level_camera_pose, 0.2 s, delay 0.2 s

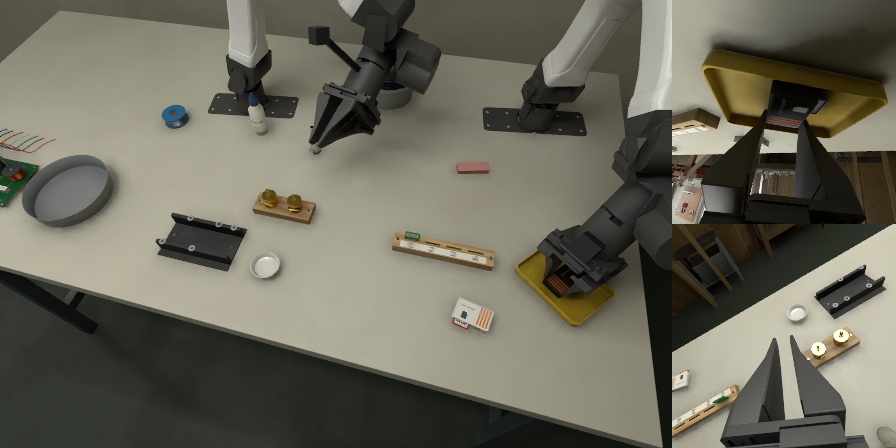R -55 451 455, -49 47 -74, -80 9 59, 14. L 308 601 276, -43 86 -28, 54 0 -84, 34. Camera 1420, -5 83 55, 100 6 0
R486613364451547426420509559014 L577650319457586472554500416034

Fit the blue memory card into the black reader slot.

L577651319457586472554499416049
